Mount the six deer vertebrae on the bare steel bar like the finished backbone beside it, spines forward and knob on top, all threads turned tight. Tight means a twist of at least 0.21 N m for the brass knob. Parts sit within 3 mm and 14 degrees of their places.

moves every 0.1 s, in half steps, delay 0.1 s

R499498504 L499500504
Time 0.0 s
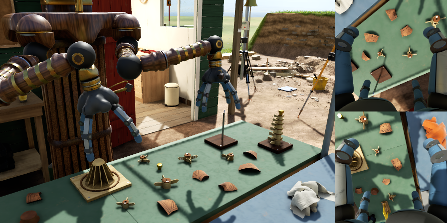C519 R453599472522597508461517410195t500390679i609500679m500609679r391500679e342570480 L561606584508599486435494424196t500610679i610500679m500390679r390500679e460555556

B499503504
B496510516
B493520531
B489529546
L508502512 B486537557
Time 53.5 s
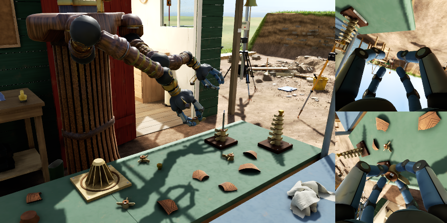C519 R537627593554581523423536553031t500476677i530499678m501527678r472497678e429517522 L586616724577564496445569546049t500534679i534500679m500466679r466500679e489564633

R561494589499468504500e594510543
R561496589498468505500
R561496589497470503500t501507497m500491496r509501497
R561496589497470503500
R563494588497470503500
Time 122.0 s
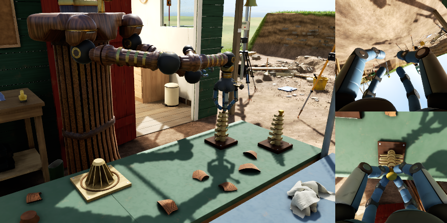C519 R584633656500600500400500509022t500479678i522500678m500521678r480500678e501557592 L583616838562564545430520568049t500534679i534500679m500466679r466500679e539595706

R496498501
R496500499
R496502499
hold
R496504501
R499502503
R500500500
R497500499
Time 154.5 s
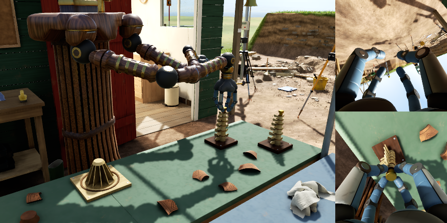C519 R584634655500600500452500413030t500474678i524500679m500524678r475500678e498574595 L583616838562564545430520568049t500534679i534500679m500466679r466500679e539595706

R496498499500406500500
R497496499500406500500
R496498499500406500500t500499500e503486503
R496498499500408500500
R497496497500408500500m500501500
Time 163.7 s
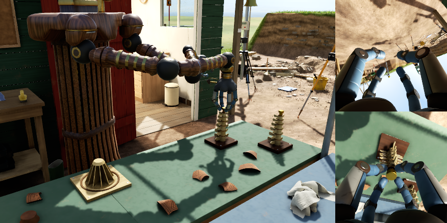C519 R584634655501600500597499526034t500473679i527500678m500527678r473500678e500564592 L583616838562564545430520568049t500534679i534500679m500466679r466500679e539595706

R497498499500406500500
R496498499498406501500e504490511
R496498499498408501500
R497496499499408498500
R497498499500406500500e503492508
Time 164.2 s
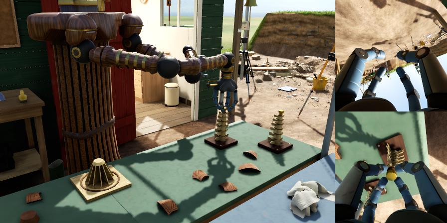C519 R584634655500600500540500592034t500473679i527500678m500527678r473500678e500562592 L583616838562564545430520568049t500534679i534500679m500466679r466500679e539595706

R497498499500406500500
R497496499500408500500
R495498498500408500500e502496506
R496498499500406500500
R497498499500406500500
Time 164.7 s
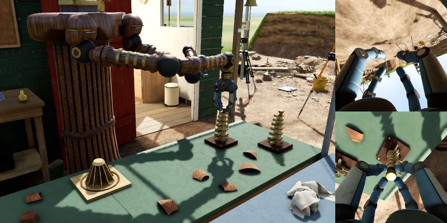C519 R584634655500600500446500584034t500473679i527500678m500527678r473500678e500560592 L583616838562564545430520568049t500534679i534500679m500466679r466500679e539595706

R497498499500408500500e500494506
R496498499499408498500
R497496499499406498500
R496498499500406500500t500501500e503498509
R497498499500408500500t500505500i496500500m500496500r504500500
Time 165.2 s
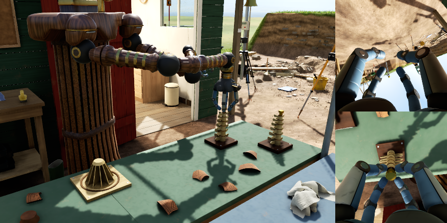C519 R584634655500600500402500519034t500473679i527500678m500527678r473500678e500559592 L583616838562564545430520568049t500534679i534500679m500466679r466500679e539595706

R497498499500408500500t500505500
R496498499500424500500t500505500i496500500m500495500r504500500e503498509
R496498499500462500500i495500500m500495500r504500500
Rt500500499m500498500r504500500
R495498498500500500500t500502499i499500500r501500500
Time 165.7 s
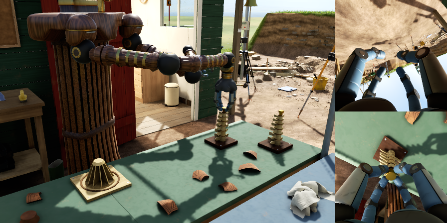C519 R584634655500600500409500459026t500477680i522500679m499523679r477500679e500558592 L583616838562564545430520568049t500534679i534500679m500466679r466500679e539595706

R497498497500518500500t500508496i492500495m501491495r508500495
R497498499500556500500t500514494i484500491m501484491r516500491
R496498499499586498500t500517491i479500487m500478487r522500487e500504506
R496498499501596497500
R497496497502596499500i480501488r520498489
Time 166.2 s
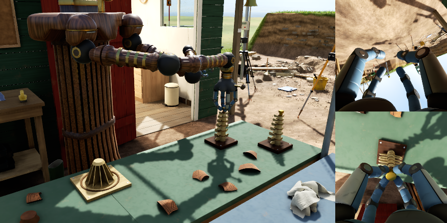C519 R584634655501600499400501504022t500479679i521500678m500521678r479501678e500558592 L583616838562564545430520568049t500534679i534500679m500466679r466500679e539595706

R497496497500594500500e502506512
R497496499500594500500m499479488
R497496499500596500500e502502512
R497496499500596500500
R497496499500594500500e502504512
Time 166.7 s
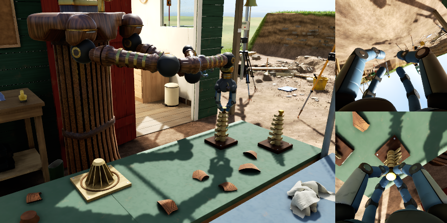C519 R584634655500600500442501582022t500479679i521500678m500521678r479501678e500560592 L583616838562564545430520568049t500534679i534500679m500466679r466500679e539595706

R497496497502594499500
R497496497502594499500e503506508
R497496497500596500500
R497496499500584500500
R497496499500546500500
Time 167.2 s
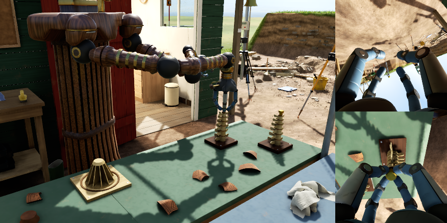C519 R584634655500600500534500594022t500479679i521500678m501521678r479501678e500562592 L583616838562564545430520568049t500534679i534500679m500466679r466500679e539595706

R497496497500514500500
Ri480502489m497479488r519497489
hold
R497496497499508498500e502494506
R497496499499534498500e503498509
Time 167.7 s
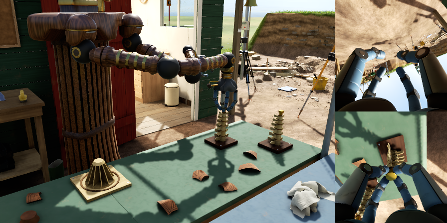C519 R584634655500600500541500591022t500479679i521500678m500521678r479501678e500563592 L583616838562564545430520568049t500534679i534500679m500466679r466500679e539595706

R497496499500556500500
R497496497502566499500e503504508
R497496497502568499500
R497496497500568500500i480502488m496479488r519496489
R497496499500568500500
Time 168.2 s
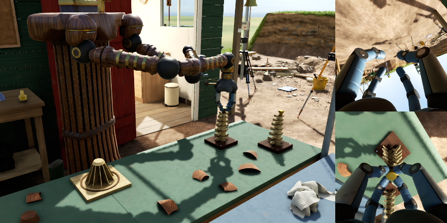C519 R584634655500600500582500557022t500479679i521500678m501521678r479501678e500563592 L583616838562564545430520568049t500534679i534500679m500466679r466500679e539595706

R497496499499566498500e501502508
R497496497499566498500
R497496497500568500500
R497496499502568499500i479505488m494479488r519495489e500504506
R496496499501568497500
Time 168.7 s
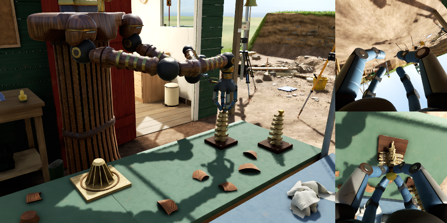C519 R584634655500600500600500497022t500479679i521498678m502521678r480502678e500565593 L583616838562564545430520568049t500534679i534500679m500466679r466500679e539595706

R497496499500568500500t501515492m493479488r518494489
R497496499500568500500
R497496499499568498500e501504508
R497496497499568498500t501515492i479509488m490479488r518491490
R497496497500570500500t501515492i481512488m488480488r519488489
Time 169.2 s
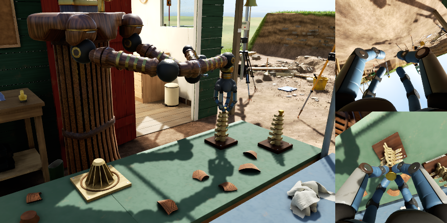C519 R584634655501600500579499438021t500479679i520495678m505520678r479505677e499566593 L583616838562564545430520568049t500534679i534500679m500466679r466500679e539595706

R497496497502570499500t501515492i481514488m486480488r518486489e503502508
R497496497502570499500t501515492i481515489m485480488r519484489
R495498498500568500500
R493498498500568500500
R495500498499570498500t501516491i481509489
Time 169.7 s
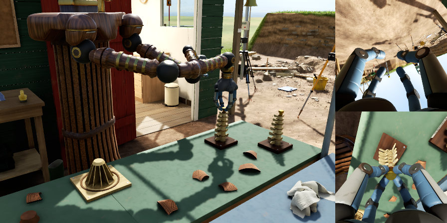C519 R584634655500600500526500404022t500478679i520502678m499520678r479500678e499568593 L583616838562564545430520568049t500534679i534500679m500466679r466500679e539595706

R495500498500570500500t501516491i480504488m495481489r518494489e501506508
R497500499500570500500t501516491i480499488m501482490r515502491
R499500496500570500500t501515492i479498488m507482491r511509494
R497502497500568500500t501514492m506481490r511510495e499508509
R496502495500560500500
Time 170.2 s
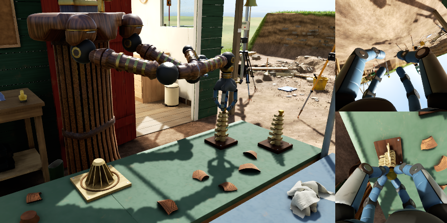C519 R584634656500600500463500407021t500480678i522501678m495521678r482492676e499570594 L583616838562564545430520568049t500534679i534500679m500466679r466500679e539595706

R496502495500534500500t501514492i478503487m503479488r513507493
R496504495500512500500
Rt501514492i478506487r514506492
R498502494
Rt501514492i478507487r513507493
R497498499
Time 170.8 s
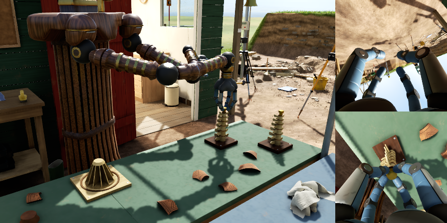C519 R584633656500600500444500417021t500481678i522498678m498521678r481495676e499571594 L583616838562564545430520568049t500534679i534500679m500466679r466500679e539595705

Rt501513493i477506486m501478488r513508493
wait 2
R496498499
Rt501512493m502477487r513508493
Rt501512494
Rt501512494r512509494
Rt501510495i480504489m502480489r511507495
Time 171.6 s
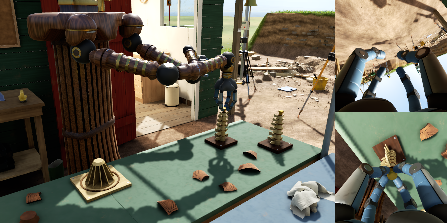C519 R584633656500600500444500417021t500481678i522499678m499522679r481497677e499571595 L583616838562564545430520568049t500534679i534500679m500466679r466500679e539595705

R496500495t500504498i491502496m501491496r504503498
R495502493t500499500i500499500m500499500r500499500
R497504492t500499500i501500500m500501500r499500500
Rt500499500i501501500m500502500r498500500
Rt500499499i502501500m500503500
Rt500496499i505501500m500505500r496501500
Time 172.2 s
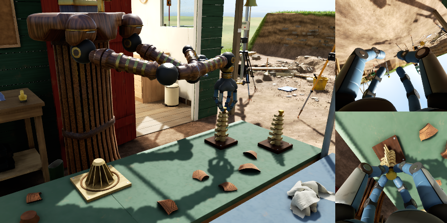C519 R584634655500600500444500417026t500478679i524498679m498524679r478496677e499571594 L583616838562564545430520568049t500534679i534500679m500466679r466500679e539595706

Rt500490499i508501500m501507500r490503501
Rt500489500r488504501
Rt500494500i504501500m501504500r491503501
Rt500499501r498502501
hold
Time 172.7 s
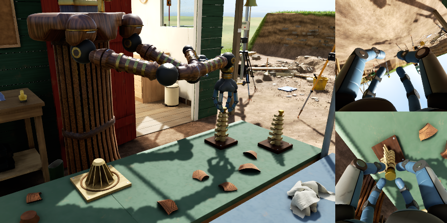C519 R584634655500600500443500418044t500467678i531499679m499531679r467500678e499571594 L583616838562564545430520568049t500534679i534500679m500466679r466500679e539595705

R496498499
R496498499499486498500r501500500
R496498499499450498500
R497498499500418500500e504486505
R497498499500408500500
R497496499500408500500
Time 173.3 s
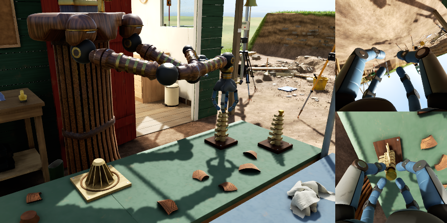C519 R584634655501600500475500403044t500468679i531500679m500532679r468500679e499570594 L583616838562564545430520568049t500534679i534500679m500466679r466500679e539595706

R495498498498408501500e505488507
R497498497500408500500
R497496499500406500500
R497498499500406500500e505486507
R496498499500408500500
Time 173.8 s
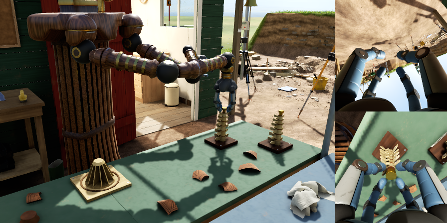C519 R584634655501600500567499426044t500468679i531500679m500532679r468500679e499567593 L583616838562564545430520568049t500534679i534500679m500466679r466500679e539595706

R497498499500424500500
R497498499500458500500
hold
hold
Rt500505500i495500500m500495500r504500500
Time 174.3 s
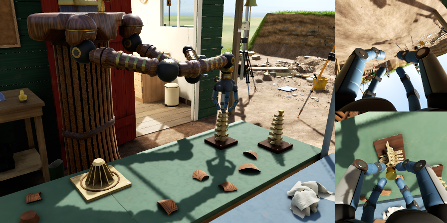C519 R584634655501600500593499463044t500468679i531500679m500532679r468500679e499566593 L583616838562564545430520568049t500534679i534500679m500466679r466500679e539595706

Rr505500500
Rt500506500i495500500m500495500r505500500
Rt500506500i495500500m500494500r505500500
Rt500505500i495500500m500495500r505500500
Rt500506500i494500500m500494500r505500500
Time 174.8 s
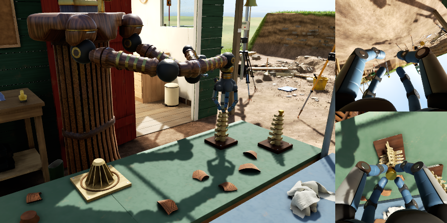C519 R584634655501600500592499462031t500475679i526500679m500526679r474500679e499566593 L583616838562564545430520568049t500534679i534500679m500466679r466500679e539595706

Rt500501500i494500500m500494500r506500500
Rt500500499i499500499m500499499r506500499
Rt500505498i495500498m501495498r504500498
Rt500513494i485500492m500486492r513500492
Rt500516492i479500488m500480489r518500489
hold
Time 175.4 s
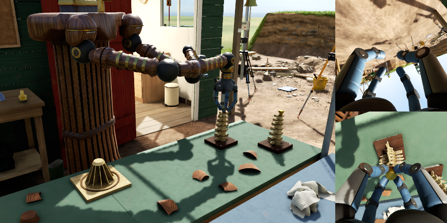C519 R584634655501600500592499462023t500479679i522500679m500521679r479500679e499566593 L583616838562564545430520568049t500534679i534500679m500466679r466500679e539595706

Ri480500489
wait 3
R497498499500528500500
R497498499500556500500t500515492i479500488m501480488r519500489e501500510
R497498499500564500500t500517491i477501487m499477487r521498488
R497496499500566500500t500518490i474504485m496475485r523496487
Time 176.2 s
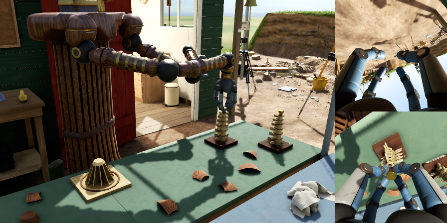C519 R584634655500600500579500439022t500479679i521496679m504521679r480503678e499566593 L583616838562564545430520568049t500534679i534500679m500466679r466500679e539595706

R497496499500568500500t500519489i473506484m493474484r523493486
R497496499499566498500i474510484m491474484r523490486e501506508
R497496497499566498500i475513485m488475485r523486486
R497496497499564498500i477515486m486475485r523483486
R497496497500550500500i478518486m483476485r522480486e501498508
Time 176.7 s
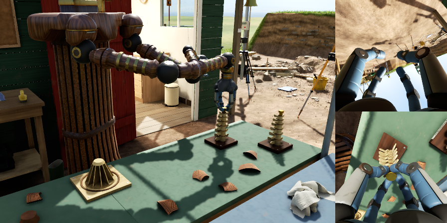C519 R585634656501600500524500403019t500480679i517490677m509518677r481511677e499569594 L583616838562564545430520568049t500534679i534500679m500466679r466500679e539595706

R494496496500532500500t501519489i480520487m482477486r523476485
R492496496500524500500t501519489i481523487m480477486
R495498498500492500500t501519490m479478486
Rt501519489m478477485
Rt501519489
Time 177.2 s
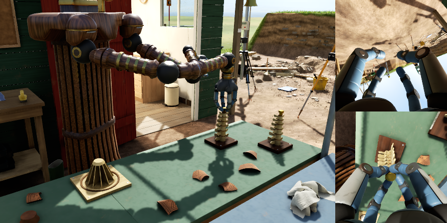C519 R585634655500600500516500401019t500480679i516491677m508518677r480511677e499569594 L583616838562564545430520568049t500534679i534500679m500466679r466500679e539595706

R493498498t501519489m479477485r525476484
Rt502519489i481521488
R496498499500500500500t502519489
Rt502519489
R495498498t502520489
Rt502520489
Rt501513493i487512492m488483490r518485490
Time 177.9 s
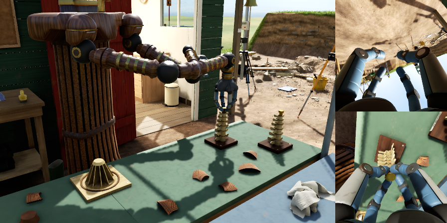C519 R585634655500600500517500401019t500480679i516493677m507518678r479510678e499569594 L583616838562564545430520568049t500534679i534500679m500466679r466500679e539595705

R493498498500504500500t500503498i497503498m497496498r504496498
Rt500499500i500496500m500501500r500501500
Ri500497499m500502500r499500500
R494500500500502500500t500499499i500498499m499502500r498499500
R494500500t500499499i501499499m499503500r497499500
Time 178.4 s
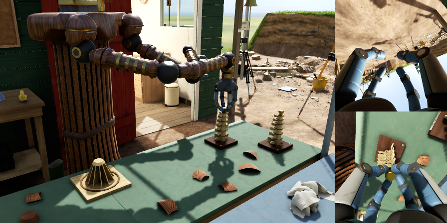C519 R585634655500600500515500401024t500477680i520493678m508520678r478511678e499569594 L583616838562564545430520568049t500534679i534500679m500466679r466500679e539595705

Rt500494499i507501500m497508500r492496500
Rt500491500i512504501m495512501r491493501
Rt500493500i512506501m494510501r493492501
Ri507505501m496505501r496494501
Ri502503501m497501500
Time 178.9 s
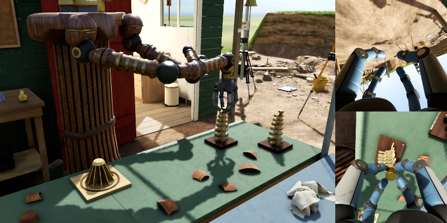C519 R584634655500600500515500401043t500468679i531498678m502531679r469503679e499569594 L583616838562564545430520568049t500534679i534500679m500466679r466500679e539595706

Rr499498500
Rm499500500
Rr500499500
R495496498
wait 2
R496472499
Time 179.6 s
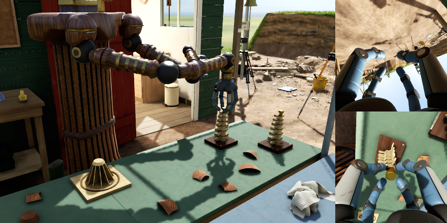C519 R584634655500600500515500401044t500468679i532500679m500532679r468500679e499569594 L583616838562564545430520568049t500534679i534500679m500466679r466500679e539595706

R496448499499500498500
R486436497501500491500
R470444494502500482500e484488444
R454464489504500475500
R438486488505500473500
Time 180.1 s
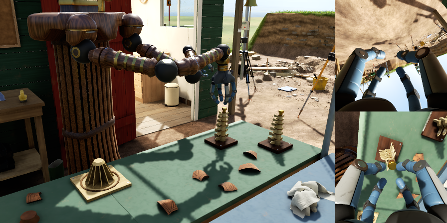C519 R581621655510599501515499401044t500468679i532500679m500532679r468500679e498565586 L583616838562564545430520568049t500534679i534500679m500466679r466500679e539595706

R430496487507500472500
R430492489506500470500
R435488489506500468500e451528428
R435486489506498468500e448526432
R436488489506498470500e450530444
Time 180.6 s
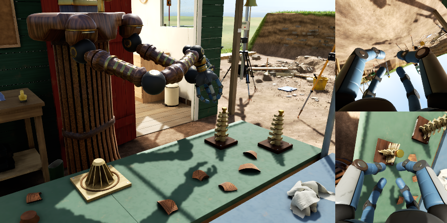C519 R564619652539592505514500401044t500468679i532500679m500532679r468500679e484574563 L583616838562564545430520568049t500534679i534500679m500466679r466500679e539595706

R441492489506500475500e450536450
R452496492504500482500e463528467
R468498494502500489500e476516479
R482498498502500493500
hold
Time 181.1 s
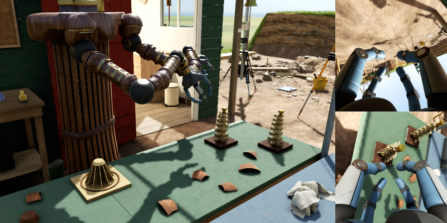C519 R553617650557582509515501401044t500468679i532500679m500532679r468500679e472581551 L583616838562564545430520568049t500534679i534500679m500466679r466500679e539595706

hold
hold
hold
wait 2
R499500496
hold
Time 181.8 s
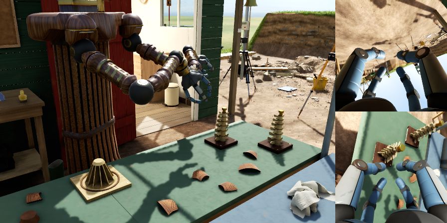C519 R552617650557582509515501401044t500468679i532500679m500532679r468500679e472581551 L583616838562564545430520568049t500534679i534500679m500466679r466500679e539595706

hold
hold
hold
hold
hold
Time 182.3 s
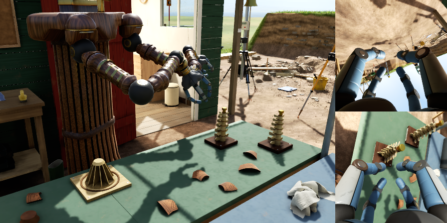C519 R552617650557582509515501401044t500468679i532500679m500532679r468500679e471581550 L583616838562564545430520568049t500534679i534500679m500466679r466500679e539595706

hold
hold
hold
hold
hold
